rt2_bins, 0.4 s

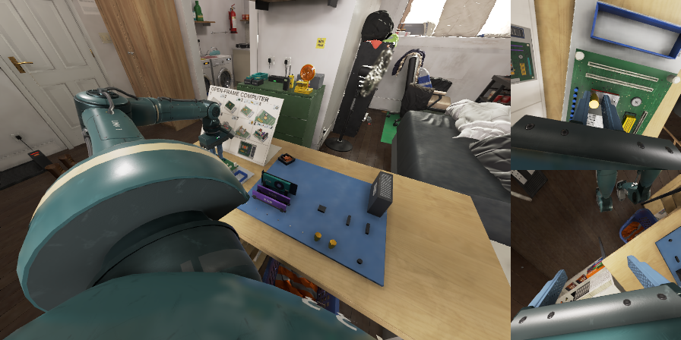R 329 -267 295, 1 1 -100, 0 100 1, 110. L 264 663 65, 0 1 -100, -95 -31 0, 22. Base. Head 57 40. Camera 76 73 497, 42 64 -64, 84 -54 0

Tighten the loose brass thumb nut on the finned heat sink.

0 128 128 128 128 128 128 0 136 134 128 128 127 229 208 128 128 128 128 128
